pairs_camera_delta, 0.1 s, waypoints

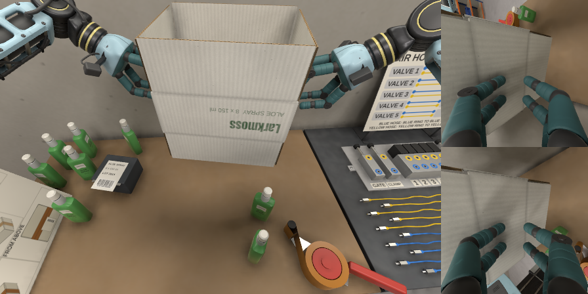R 180 -123 450, -76 35 55, 64 56 52, 28, tips 18 -22 131, 19 22 131, -19 23 131, -19 -22 131. L -149 -150 475, 76 49 43, -64 45 62, 27, tips 18 22 131, 19 -22 131, -19 -22 131, -19 22 131. Base. Head 0 49. Camera 647, 0 -66 -75

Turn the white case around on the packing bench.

R: position x=-6 y=+1 z=+1 rotation rx=+0.1 ry=+0.0 rz=-0.2 grip=+8 thumb thumb_x=-1 thumb_y=-9 thumb_z=+2 index index_x=+0 index_y=+0 index_z=+0 middle middle_x=+0 middle_y=+0 middle_z=+0 ring ring_x=+0 ring_y=-14 ring_z=+2 | L: position x=+6 y=+1 z=+0 rotation rx=+0.2 ry=+0.4 rz=+0.6 grip=+15 thumb thumb_x=+0 thumb_y=+0 thumb_z=+0 index index_x=+0 index_y=-15 index_z=+3 middle middle_x=+0 middle_y=-14 middle_z=+3 ring ring_x=+0 ring_y=+0 ring_z=+0 | base forward=-11 left=+7 turn_left=+1.1 | head pan=-0.9 tilt=-0.2
